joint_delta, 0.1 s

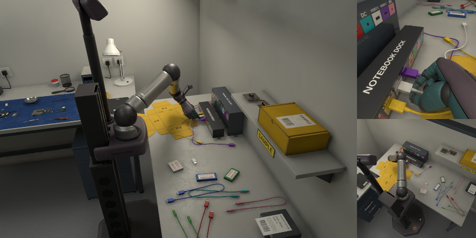R joints -35 68 32 76 102 -87 17, 512 327 881, 61 0 -80, 0 -100 0, 0, tips 14 39 124, 15 59 126, 6 43 74, -10 40 66, -21 39 59. Torso joints 726. Base. Camera 151 -1165 1819, 13 84 -53, 98 -17 -4

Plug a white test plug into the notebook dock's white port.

R502506496481491504488501t502498501i501496500m500500500r500500500l500500500 B500500500
